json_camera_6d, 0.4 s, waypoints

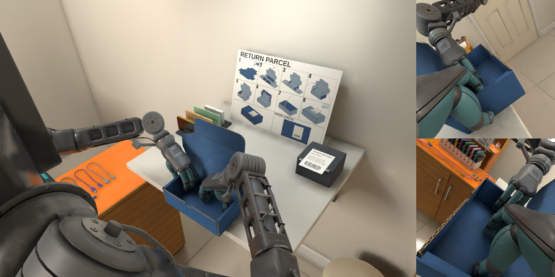R 23 203 896, 8 80 59, -76 -33 56, 57, tips 15 11 124, 21 82 125, 4 84 125, -13 83 122. L -84 152 969, 16 85 50, -69 -26 67, 19, tips 16 -33 123, 21 -67 125, 4 -67 125, -12 -65 121. Base. Camera 1525, -8 -81 -58
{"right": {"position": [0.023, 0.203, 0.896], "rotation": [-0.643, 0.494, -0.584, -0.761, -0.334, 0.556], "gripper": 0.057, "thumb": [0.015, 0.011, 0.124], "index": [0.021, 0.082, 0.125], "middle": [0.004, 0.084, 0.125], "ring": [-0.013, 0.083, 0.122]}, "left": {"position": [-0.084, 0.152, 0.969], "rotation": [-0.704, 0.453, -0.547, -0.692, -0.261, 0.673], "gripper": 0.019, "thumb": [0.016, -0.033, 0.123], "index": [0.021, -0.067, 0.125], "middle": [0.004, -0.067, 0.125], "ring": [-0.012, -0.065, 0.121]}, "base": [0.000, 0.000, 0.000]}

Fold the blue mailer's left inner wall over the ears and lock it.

{"right": {"position": [0.023, 0.221, 0.904], "rotation": [-0.647, 0.486, -0.587, -0.758, -0.329, 0.563], "gripper": 0.042, "thumb": [0.015, 0.019, 0.124], "index": [0.021, 0.081, 0.125], "middle": [0.003, 0.083, 0.127], "ring": [-0.013, 0.084, 0.122]}, "left": {"position": [-0.088, 0.151, 0.970], "rotation": [-0.703, 0.452, -0.549, -0.693, -0.264, 0.671], "gripper": 0.000, "thumb": [0.017, -0.055, 0.115], "index": [0.020, -0.048, 0.119], "middle": [0.005, -0.054, 0.121], "ring": [-0.012, -0.063, 0.120]}, "base": [0.000, 0.000, 0.000]}
